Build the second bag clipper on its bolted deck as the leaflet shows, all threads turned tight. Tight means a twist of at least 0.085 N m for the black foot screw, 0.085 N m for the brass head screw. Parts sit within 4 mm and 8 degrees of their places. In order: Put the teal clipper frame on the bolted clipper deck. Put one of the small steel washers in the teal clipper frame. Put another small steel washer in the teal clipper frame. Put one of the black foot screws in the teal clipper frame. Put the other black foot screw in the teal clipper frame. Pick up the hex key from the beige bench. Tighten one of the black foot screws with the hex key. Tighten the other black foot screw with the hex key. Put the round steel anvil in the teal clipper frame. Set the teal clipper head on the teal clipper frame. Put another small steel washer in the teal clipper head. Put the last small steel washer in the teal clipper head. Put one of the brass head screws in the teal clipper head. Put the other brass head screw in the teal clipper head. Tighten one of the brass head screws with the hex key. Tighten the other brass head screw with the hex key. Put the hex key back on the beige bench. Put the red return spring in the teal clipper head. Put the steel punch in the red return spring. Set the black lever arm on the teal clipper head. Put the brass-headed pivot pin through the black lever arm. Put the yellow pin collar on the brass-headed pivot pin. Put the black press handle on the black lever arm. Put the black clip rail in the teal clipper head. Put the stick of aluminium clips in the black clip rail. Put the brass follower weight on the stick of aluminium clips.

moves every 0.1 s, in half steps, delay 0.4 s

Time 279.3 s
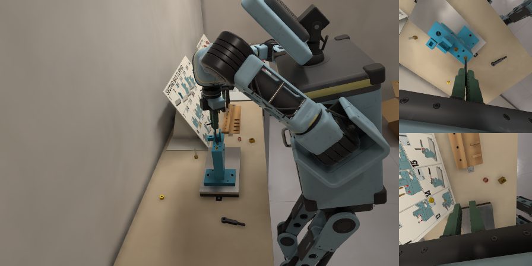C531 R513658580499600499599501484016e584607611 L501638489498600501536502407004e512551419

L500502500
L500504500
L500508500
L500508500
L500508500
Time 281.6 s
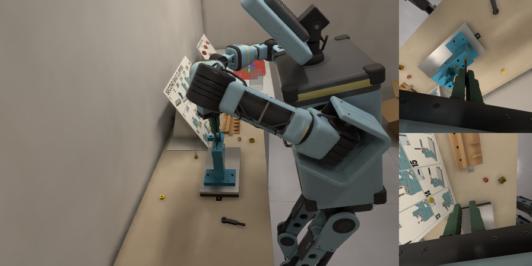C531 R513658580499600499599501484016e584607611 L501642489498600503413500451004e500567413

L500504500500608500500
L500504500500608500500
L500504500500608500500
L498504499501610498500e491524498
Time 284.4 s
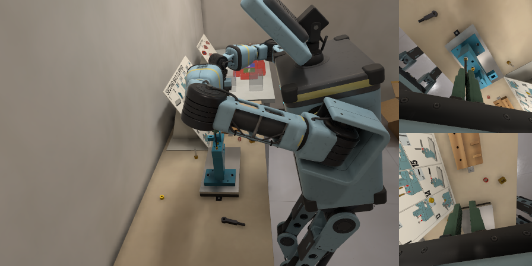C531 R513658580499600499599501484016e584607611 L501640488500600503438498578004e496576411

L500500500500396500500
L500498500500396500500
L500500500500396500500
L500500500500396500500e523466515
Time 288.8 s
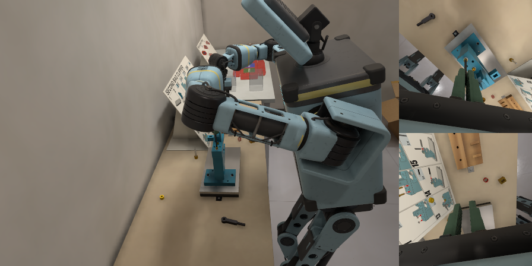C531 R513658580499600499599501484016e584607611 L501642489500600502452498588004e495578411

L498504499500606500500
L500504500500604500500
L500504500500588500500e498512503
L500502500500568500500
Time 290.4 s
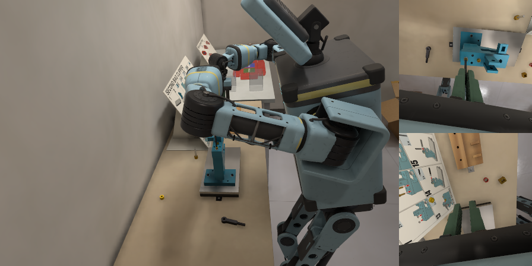C531 R513658580499600499599501484016e584607611 L501641488501600501519499598004e494581411

L500500500500396500500
L500500500500396500500
L499498502500396500500e515468506
L500500500500396500500
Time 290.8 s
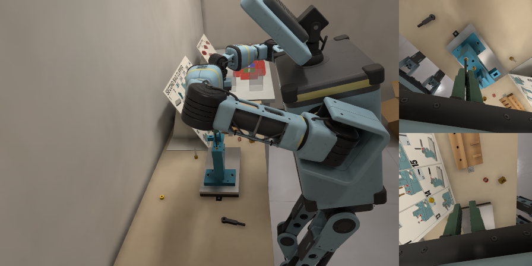C531 R513658580499600499599501484016e584607611 L501641488501600503454498589004e496576411

L500500500500396500500
L500500500500396500500
L500500500500396500500e522464511
L500500500500396500500
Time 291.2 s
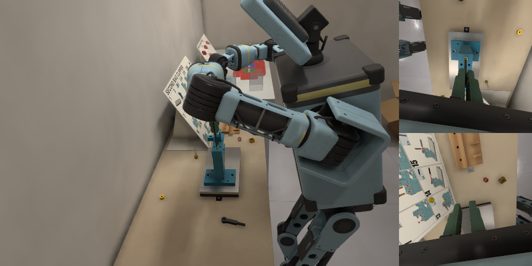C531 R513658580499600499599501484016e584607611 L501641489500600503405499531004e498571411

L500500500500396500500
L500498500500396500500
L500500500500398500500
L500500500500398500500e530464520
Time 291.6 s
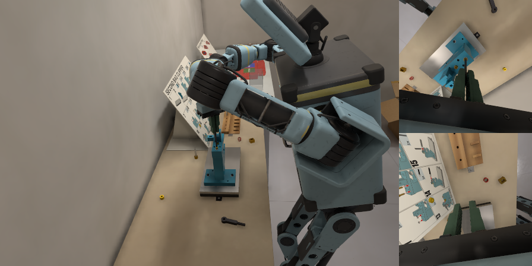C531 R513658580499600499599501484016e584607611 L501641489498600503415500447004e502564413

L500500500500396500500
L500498500500396500500
L501502498501396498500
L500498500500398500500
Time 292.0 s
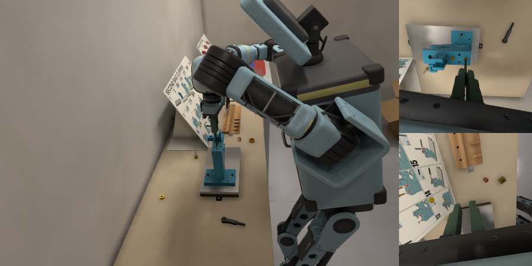C531 R513658580499600499599501484016e584607611 L501641489497600502467501406004e507558416

L500498500500410500500e524482518
L500500500500426500500e510494510
L500504500500458500500
L500506500500486500500
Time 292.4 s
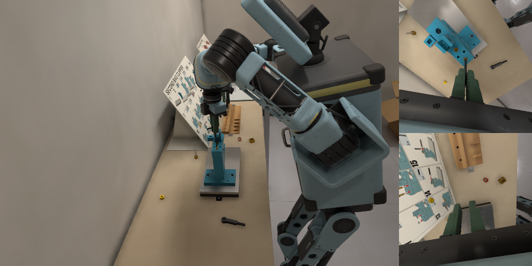C531 R513658580499600499599501484016e584607611 L501641489498600502551503414004e513550421

L500510500
L500508500
L500504500500500500500
hold
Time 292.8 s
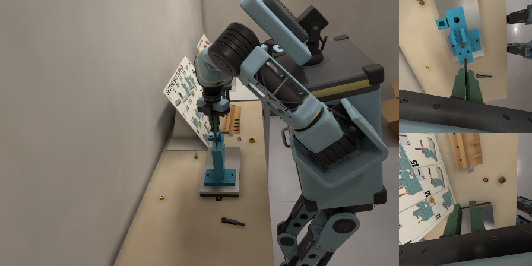C531 R513658580499600499599501484016e584607611 L501641489498600501583502444004e517548423

hold
L500504500500544500500
L500504500500586500500
L500504500500604500500
L500504500501606498500
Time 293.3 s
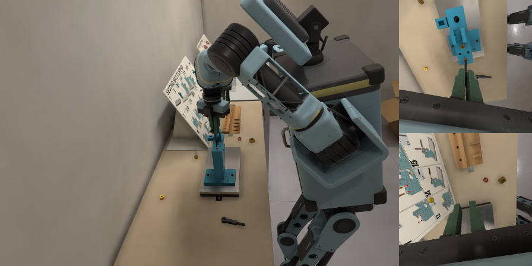C531 R513658580499600499599501484016e584607611 L501642489498600501583502444004e516548424

L500504500501606498500
L500504500500606500500
L500504500500606500500
L500504500501606498500e476530482
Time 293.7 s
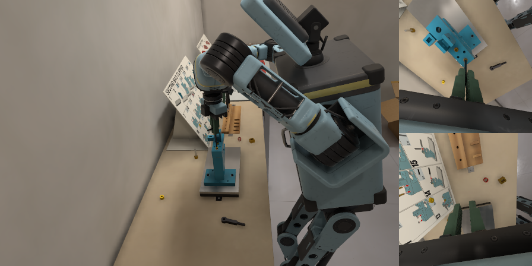C531 R513658580499600499599501484016e584607611 L501642489497600501537502407004e512552420

L500504500501606498500
L500504500500608500500
L500504500500606500500
L500504500500606500500
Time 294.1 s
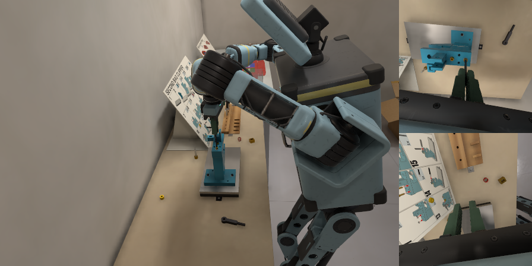C531 R513658580499600499599501484016e584607611 L501642489497600502471501404004e505560416

L500504500500606500500e483532492
L500504500500606500500
L500504500500608500500
L500504500501606498500e486530495
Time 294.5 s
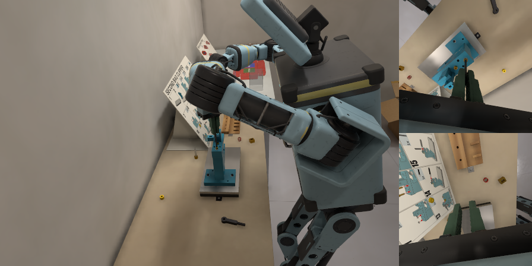C531 R513658580499600499599501484016e584607611 L501642489498600503408500461004e500567413

L498504499501606498500
L500504500500606500500
L500504500500606500500
L498504499500606500500e493522500
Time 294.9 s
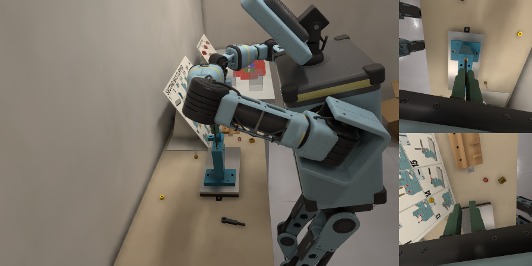C531 R513658580499600499599501484016e584607611 L501642489499600503407498538004e497573412

L498504499500606500500
L498504499500606500500
L498504499500606500500
L498504499500606500500e495518504
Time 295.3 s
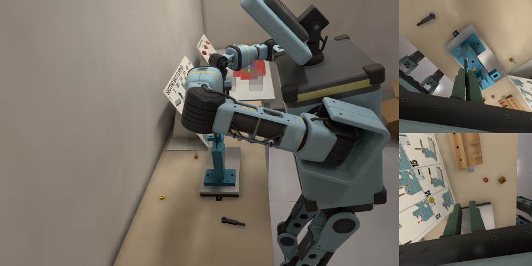C531 R513658580499600499599501484016e584607611 L501642489500600502452498588004e495579411

L498504499500608500500
L498504499500604500500
L500504500500588500500
L500502500500570500500
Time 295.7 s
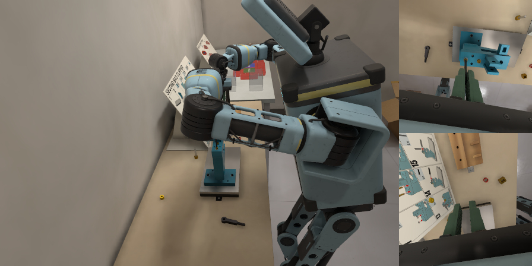C531 R513658580499600499599501484016e584607611 L501642488501600501536499593004e493584411

L500496500500540500500
L500490500500508500500e503488500
L500488500500460500500
L500494500500418500500
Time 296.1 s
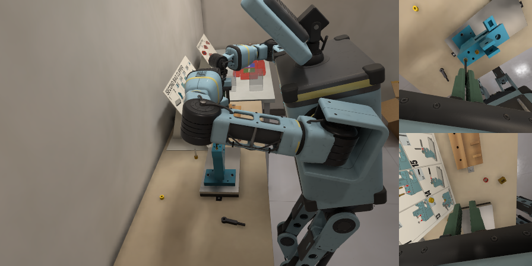C531 R513658580499600499599501484016e584607611 L501642488500600500588500548004e492587412

L500500500500400500500
L498500499500398500500
L500500500500396500500e505478496
L500500500500396500500
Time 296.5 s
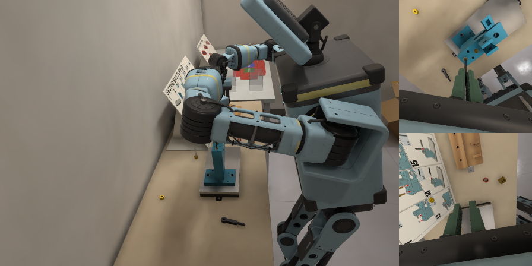C531 R513658580499600499599501484016e584607611 L501641488500600500582500557004e493586412

L500500500500396500500
L500500500500396500500
L500500500500398500500e510474500
L500500500500396500500
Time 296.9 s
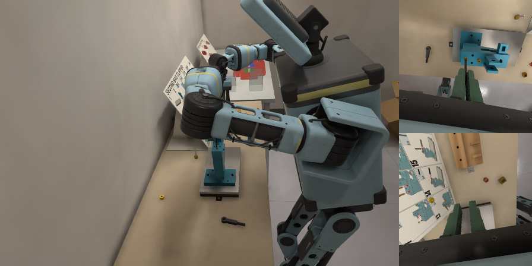C531 R513658580499600499599501484016e584607611 L501641488501600501529499596004e494582411

L500500500500396500500
L500502500500396500500
L499498502500396500500e513470502
L500498500500396500500
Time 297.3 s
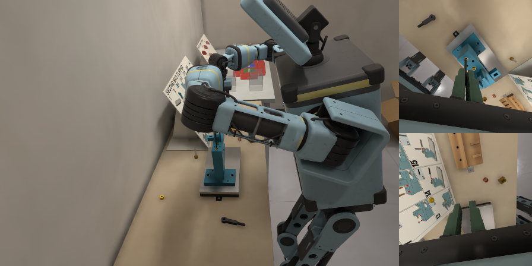C531 R513658580499600499599501484016e584607611 L501641488500600502446498584004e495578411

L500500500500398500500
L500502500500398500500
L500500500500396500500e520464510
L502498501500396500500
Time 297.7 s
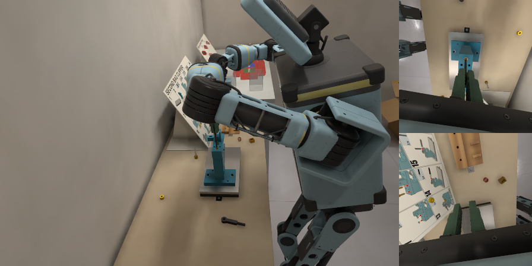C531 R513658580499600499599501484016e584607611 L501641489500600503402499521004e497572411

L500498500500396500500
L500498500500396500500
L500502500500396500500
L500500500500398500500
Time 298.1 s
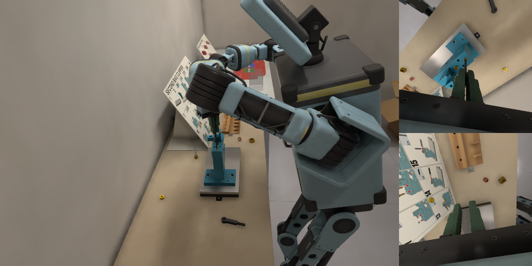C531 R513658580499600499599501484016e584607611 L501641489499600503415501447004e501566413

L500500500500396500500e529464517
L500500500500396500500
L500498500500396500500
L500502500498400499500
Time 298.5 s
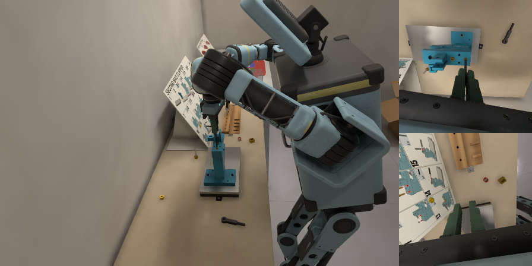C531 R513658580499600499599501484016e584607611 L501641489498600503467502406004e505559415

L500500500498410499500
L500500500500426500500
L500502500500456500500
L500506500500484500500
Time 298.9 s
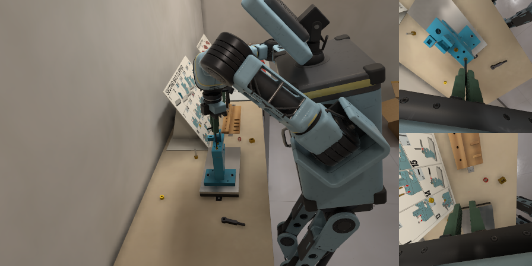C531 R513658580499600499599501484016e584607611 L501641489498600502542502409004e512552420

L500508500
L500508500
L500506500
hold
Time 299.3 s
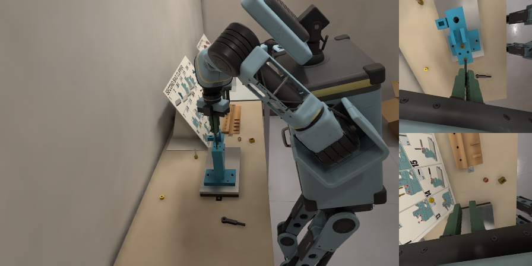C531 R513658580499600499599501484016e584607611 L501641489498600500583502444004e517548423

hold
L500504500500544500500
L500504500500588500500
L500504500501606498500
L500504500501606498500
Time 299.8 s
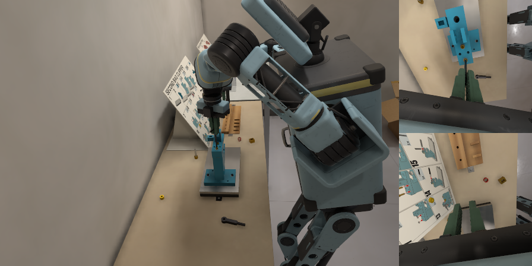C531 R513658580499600499599501484016e584607611 L501642489498600500583502444004e516548424

L500504500501606498500e470530480
L500504500500606500500
L500504500500606500500
L500504500500608500500
